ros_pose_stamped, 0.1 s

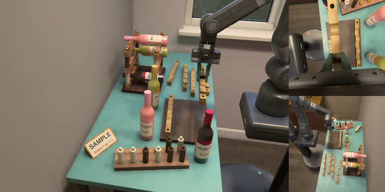R 380 36 236, 0 20 -98, 100 3 0, 22. Base. Camera 452 985 757, 15 -82 -55, -98 -19 1
pose: {position: {x: 0.3801, y: 0.0357, z: 0.2356}, orientation: {x: -0.694, y: -0.713, z: -0.071, w: 0.069}}
gripper: {position: 0.0219}
base: {forward: 0.0000, left: 0.0000, turn_left: 0.000}

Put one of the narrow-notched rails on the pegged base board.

pose: {position: {x: 0.3549, y: 0.0360, z: 0.1896}, orientation: {x: -0.690, y: -0.717, z: -0.066, w: 0.068}}
gripper: {position: 0.0000}
base: {forward: -0.0001, left: 0.0002, turn_left: 0.000}
